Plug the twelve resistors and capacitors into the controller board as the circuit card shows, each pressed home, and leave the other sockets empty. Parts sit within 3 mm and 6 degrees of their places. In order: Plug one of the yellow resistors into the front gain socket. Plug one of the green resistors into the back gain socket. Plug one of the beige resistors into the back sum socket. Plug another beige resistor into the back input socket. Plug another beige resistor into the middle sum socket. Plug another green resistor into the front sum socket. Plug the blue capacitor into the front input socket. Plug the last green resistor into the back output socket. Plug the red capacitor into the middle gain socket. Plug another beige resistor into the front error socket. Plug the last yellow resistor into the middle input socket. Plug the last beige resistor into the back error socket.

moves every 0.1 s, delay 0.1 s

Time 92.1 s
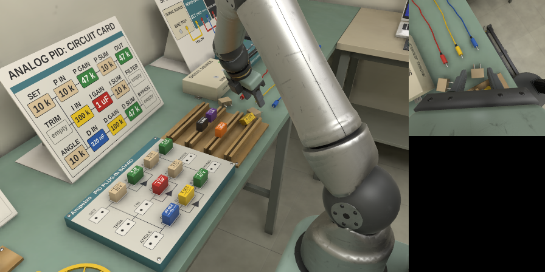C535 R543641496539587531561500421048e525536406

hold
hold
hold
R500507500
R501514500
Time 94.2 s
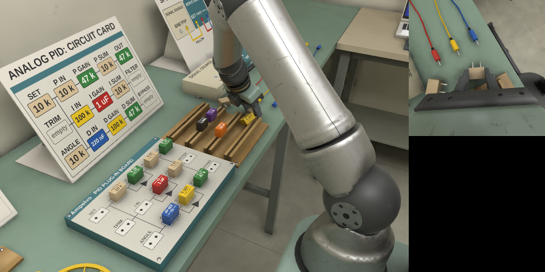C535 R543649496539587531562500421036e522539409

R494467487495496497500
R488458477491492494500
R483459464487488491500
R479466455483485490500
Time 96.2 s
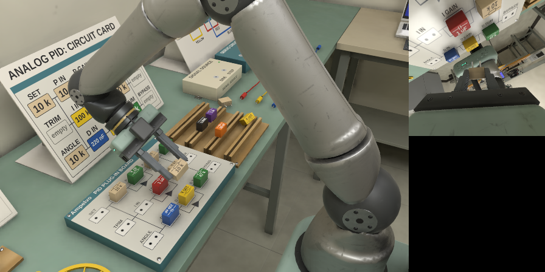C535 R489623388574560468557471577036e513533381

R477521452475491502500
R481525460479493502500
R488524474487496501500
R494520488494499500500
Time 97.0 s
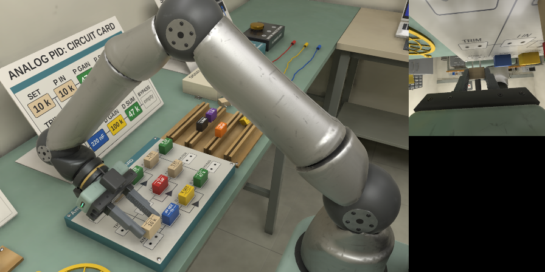C535 R480637370576550459547500588036e500545384

hold
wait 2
R500501500
R500503500
R500505500
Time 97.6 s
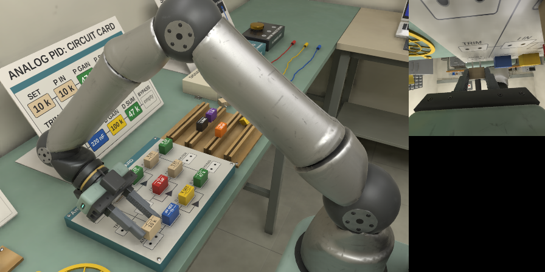C535 R480638370576550459547500588036e500546384

R500505501
R500505501
R500505500
R500507500
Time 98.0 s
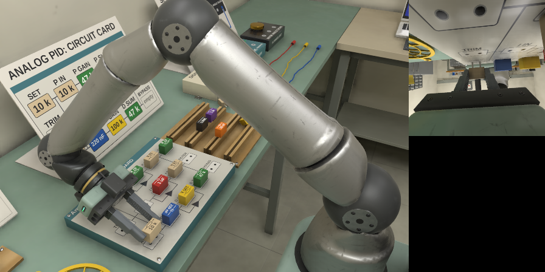C535 R481640370577549459547500588036e499547384

R499507500
R499507500
R499506500
R499508501
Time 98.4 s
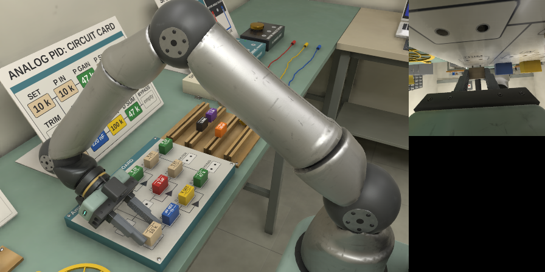C535 R480642370577549459547500588036e498549384

R500509500
R499508500
hold
hold
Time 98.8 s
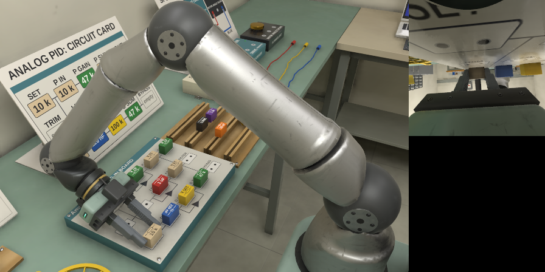C535 R480643370577548459547500588036e497549385

R500503500
R500500500
R500499500
hold
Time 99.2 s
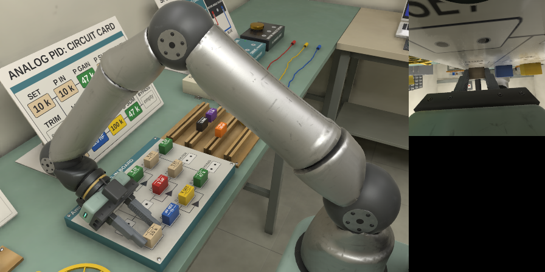C535 R481643370577550459547500588036e498549384

hold
R499499500500500500514
R499499500500500500512
hold
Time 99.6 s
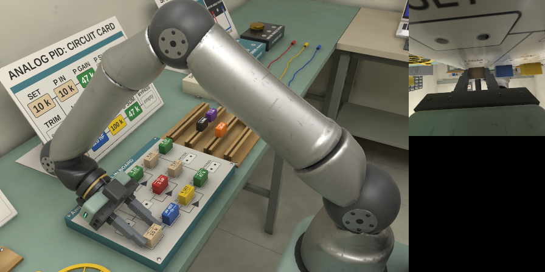C535 R480643370576550459547500588050e498548384

hold
R501495500
R501487500
R501475503
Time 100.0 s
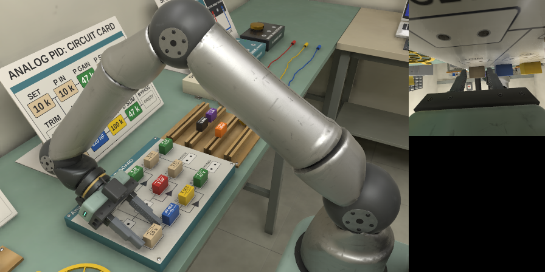C535 R481641370576550459547500588048e499547384

R503460507501500501500
R508456516504500503500
R514461529507500506500
R519470541509501508500
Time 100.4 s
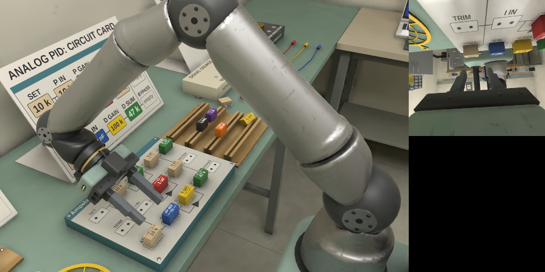C535 R483624376574555461547498588048e511535382

R524479548512501509500
R526487552513500510500
R526493553513500511500
R526498554513501511500
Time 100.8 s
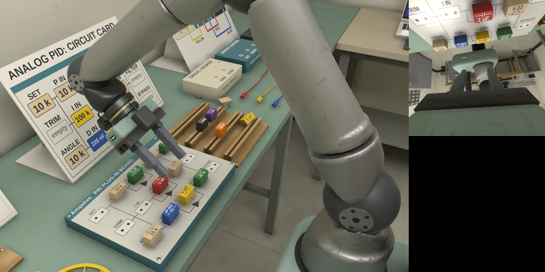C535 R494616397564571472549489586048e528524382

R526501555513501511500
R526504555513501511500
R526507554513501512500
R525509554513501512500
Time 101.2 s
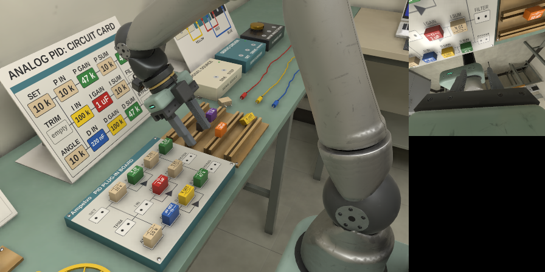C535 R506617422550585486554482582048e539519382

R525510554513501511500
R525512554513502512500
R525514554512502512500
R525515553512501512500
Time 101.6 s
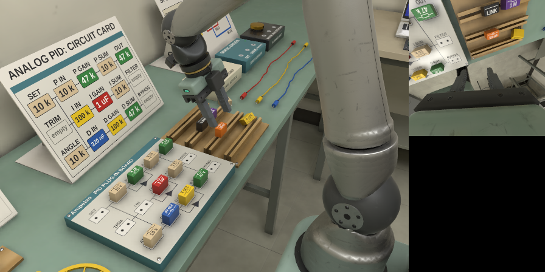C535 R518621445534594502560477576048e546518384

R525517553512501512500
R524520551512502512500
R523523549511502512500
R519523540509501510500
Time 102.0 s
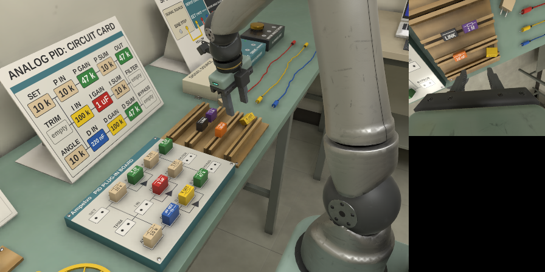C535 R530629468517597518567475570048e548519392

R512521527506500506500
R505517514503500503500
R501511505
R500506501501500501500
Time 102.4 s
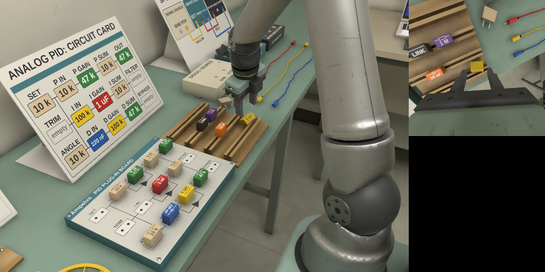C535 R535637479509596525569476568048e548522398

hold
hold
R499500499
hold
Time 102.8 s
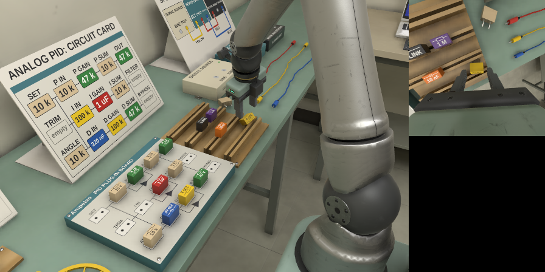C535 R535638479509596526569475568048e548522398

R501503500
R502510502
R502515503
R502517503501500501500
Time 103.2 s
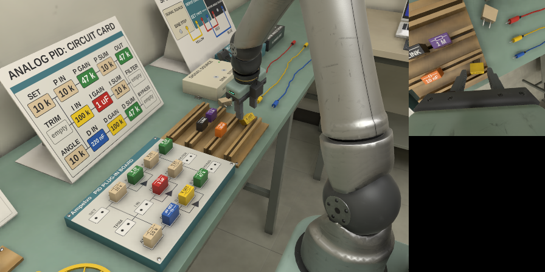C535 R535641479509596526569476568048e547523400

R503515502
R502509502
R501504501
R500502500
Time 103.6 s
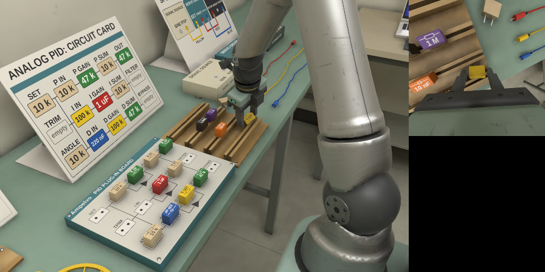C535 R536647480508596527569476568048e546525403

hold
hold
R500499500500500500460
R500500500500500500460
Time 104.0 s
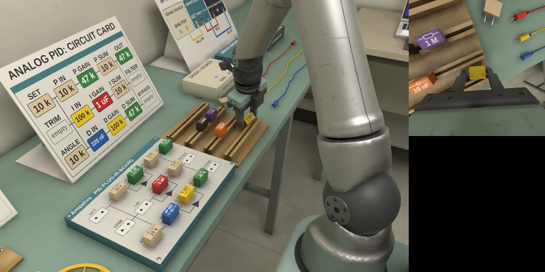C535 R536647480508596527569476568048e546525403

R500500501500500500461
hold
hold
hold
R500492500
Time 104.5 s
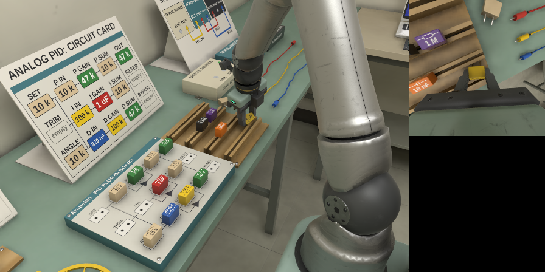C535 R536647480508596526569476568036e546525403

R499482498500500499500
R494471491498500498500
R487465482496499496500
R479466470494498493500
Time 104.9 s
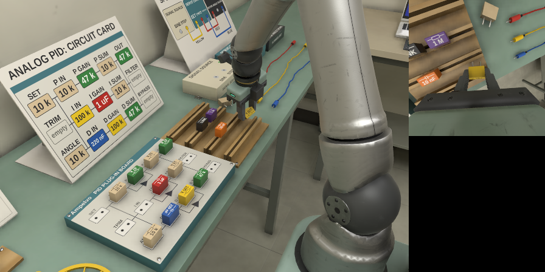C535 R534637477510596525569475568036e548521395

R472471460491498491500
R469478455489498490500
R468483452489498490500
R466487450489497490500
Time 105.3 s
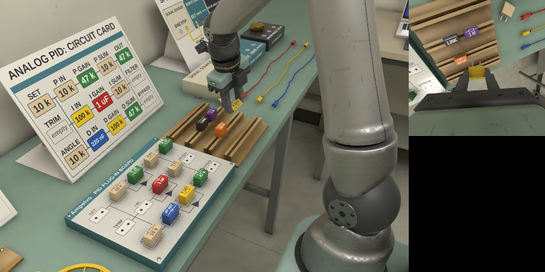C535 R521625459522597512563476574036e546518386

R466491450488497489500
R466495450487498489500
R465497449487498490500
R465499449487497490500
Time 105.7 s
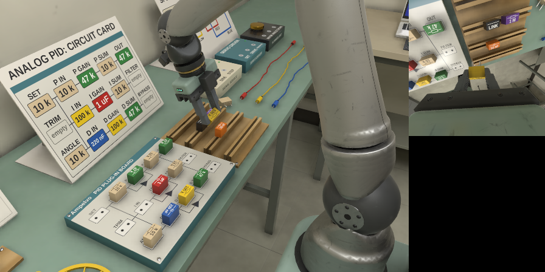C535 R506621438537593497557481580036e538520384

R465501450487497490500
R466504450488498490500
R466507450488498491500
R466511450487498491500
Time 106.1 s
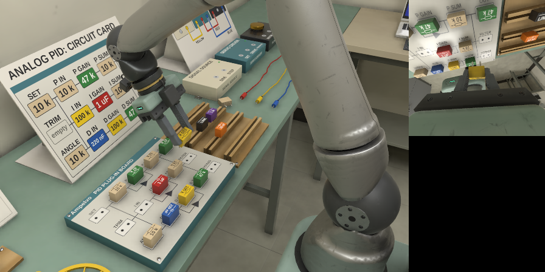C535 R490622415551584482551488585036e525527385

R467515452487498491500
R472520459489499493500
R478524467491499495500
R486523480495500497500
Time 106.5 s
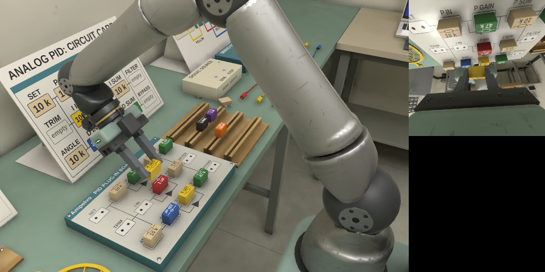C535 R477629396561573469547498588036e510537387

R494519491498500499500
R499512497499500500500
R499506499
R499504500
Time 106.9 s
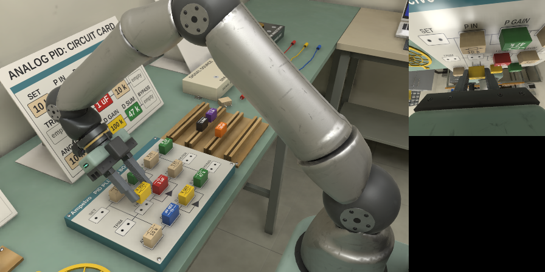C535 R474636392563570467547500588036e506541388

R500503500
hold
hold
hold
R501502501
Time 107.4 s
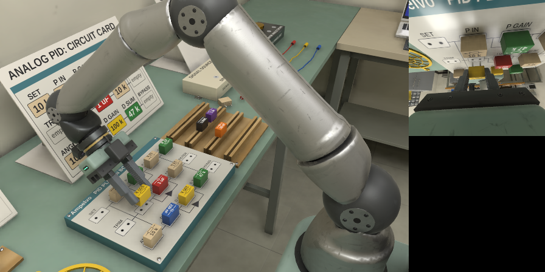C535 R474637392563571467547500588036e505541388

R501504501
R501506500
R500506500
R500505500
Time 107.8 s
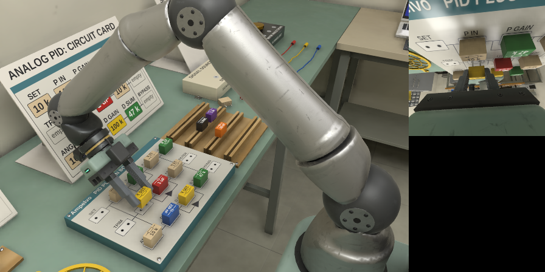C535 R474639392563571467547500588036e505542388

R500506500
R501506500
R501507500
R500507500
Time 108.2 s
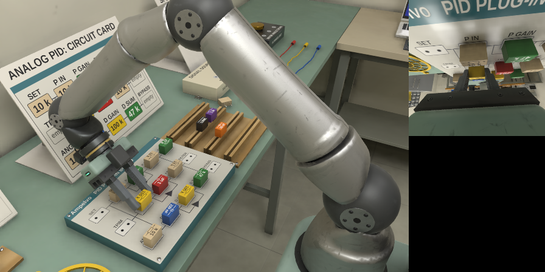C535 R474641392562571467547500588036e504543388

R500508500500500500500
R501509500
R501509500
hold
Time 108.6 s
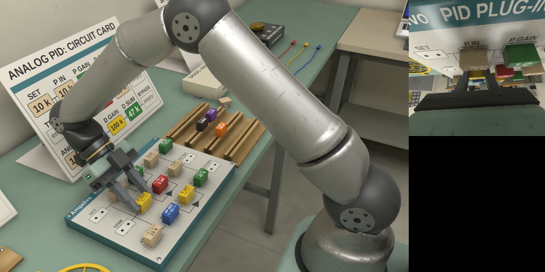C535 R474643392563570466547500588036e503544389

hold
R500503500
R500499500
hold
R500498500
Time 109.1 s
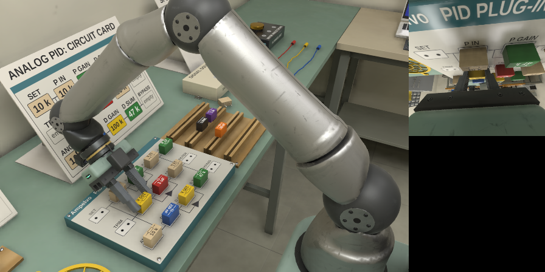C535 R474643392562571466547500588036e504544389

hold
hold
R500500500500500500500
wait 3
R500500500500500500514
R500500500500500500512
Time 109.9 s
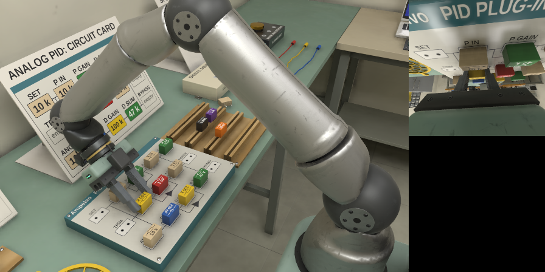C535 R474643392562571467547500588036e504544389

hold
hold
R500496500
R500487500
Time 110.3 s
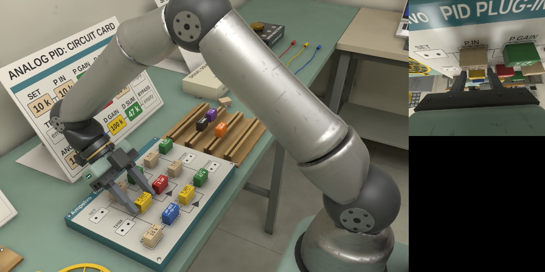C535 R474643392562571467547500588048e504543388

R501475502
R503461507501501500500
R506456517503502502500
R512461533505504504500
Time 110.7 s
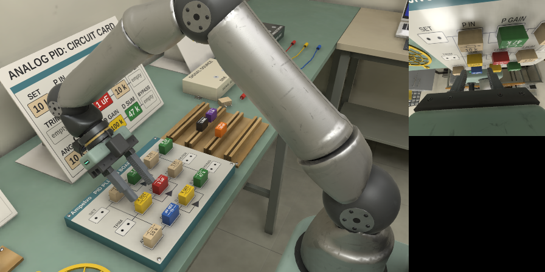C535 R475629394561572467548499588048e511536387

R518471546507505505500
R521481554509506506500
R522489557510507506500
R522495560510507507500
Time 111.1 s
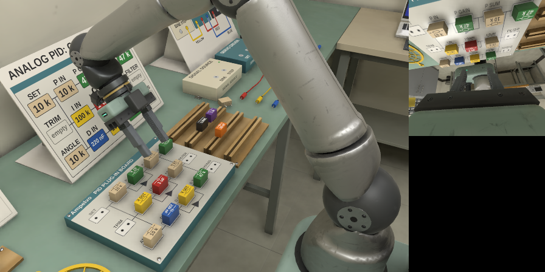C535 R483618415552581471556494583048e522529390

R522500560510507508500
R522503559509507508500
R522506559509508507500
R522509560509508508500
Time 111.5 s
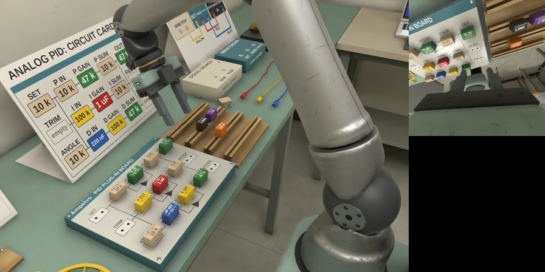C535 R493618442539589478566489574048e528529396

R522511559509508508500
R522512559508508508500
R522514558508508509500
R522516558508508509500
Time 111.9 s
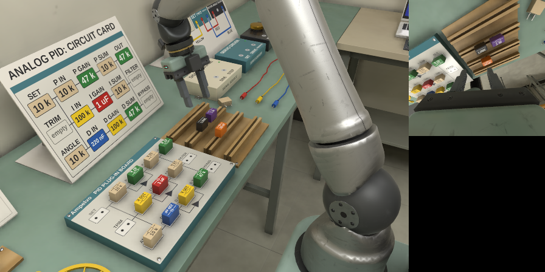C535 R504623468525596486576489564048e532532406

R521517558507508509500
R521519558507508509500
R521522556507508509500
R519525554506508509500
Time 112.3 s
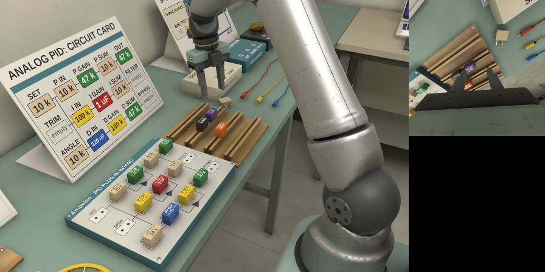C535 R514630494511599494585494552048e536540420

R516525547505507508500
R511523532504505506500
R505519518
R501512507501501501500
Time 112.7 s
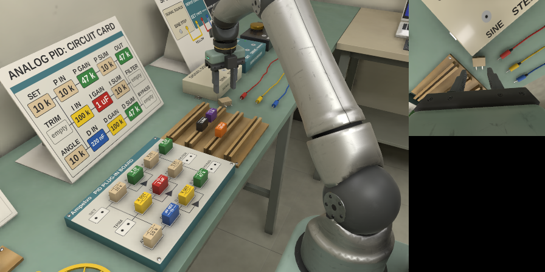C535 R521641511501600499590499544048e540549431

R500507501
hold
hold
hold
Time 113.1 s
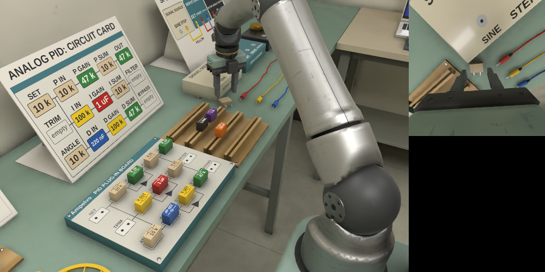C535 R521643512501600500590500544048e540550431

R499507499500500501500
R499514499
R499517500
R499517500
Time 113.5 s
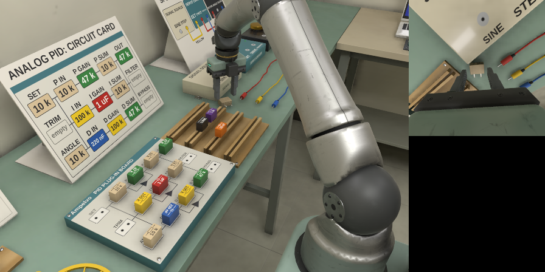C535 R521647512500600500590500543048e540551432

R500513500
R500507500
hold
R500501500
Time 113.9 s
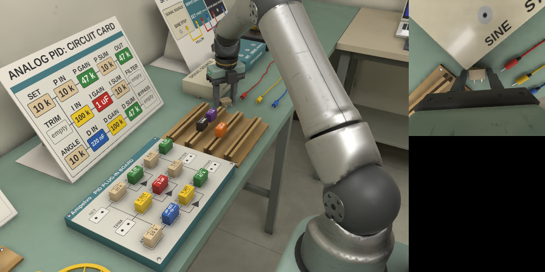C535 R521652512500600500590500543048e539553433

R500500500500500500460
R500500500500500500460
R500500500500500500464
hold
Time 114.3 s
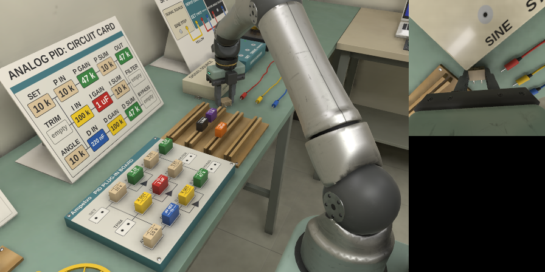C535 R521652512500600500590500543036e539553433

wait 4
R499492498500499500500
R498482495500497500500
R491471484500492500500
R484466471500486500500
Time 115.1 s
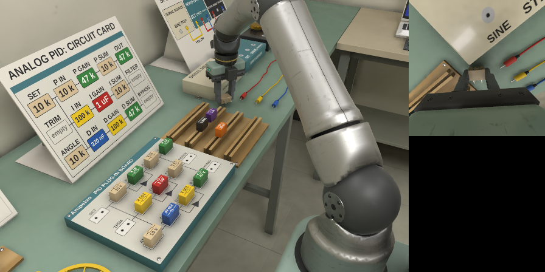C535 R519645509499600500587500549036e540548429

R478467459500480500500
R475472453500477500500
R473477449500475500500
R472480447499474499500
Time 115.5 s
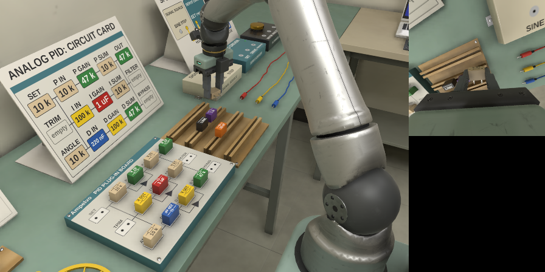C535 R508632489499600501565500576036e540533414

R472483448499474499500
R471486447500473500500
R471488446500473500500
R470490446499474500500
